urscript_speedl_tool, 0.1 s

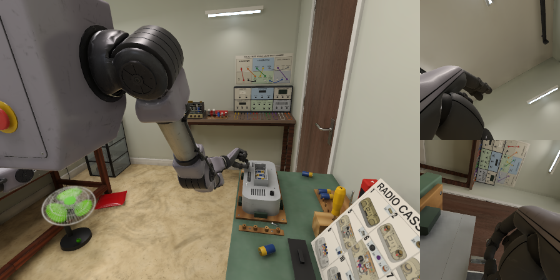R 177 480 928, 94 33 1, 9 -29 95, 0, tips 15 38 108, 21 49 110, 5 44 65, -12 42 58, -28 40 52. L -543 209 735, 30 16 94, 1 98 -18, 96, tips 15 12 123, 26 -105 124, 5 -106 125, -16 -106 122, -40 -102 103. Base. Camera 590, -1 35 94, 100 4 0

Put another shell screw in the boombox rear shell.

speedl(in_tool([0.000, 0.000, 0.000, 0.00, 0.00, 0.00]), a=5) # right
rq_move(254) # right
set_thumb([0.000, 0.000, 0.000]) # right
set_index([0.000, 0.000, 0.000]) # right
set_middle([0.000, 0.000, 0.000]) # right
set_ring([0.000, 0.000, 0.000]) # right
set_little([0.000, 0.000, 0.000]) # right
speedl(in_tool([0.000, 0.000, 0.000, 0.00, 0.00, 0.00]), a=5) # left
rq_move(0) # left
set_thumb([0.000, 0.000, 0.000]) # left
set_index([0.000, 0.000, 0.000]) # left
set_middle([0.000, 0.000, 0.000]) # left
set_ring([0.000, 0.000, 0.000]) # left
set_little([0.000, 0.000, 0.000]) # left
set_base([0.000, 0.000, 0.00])
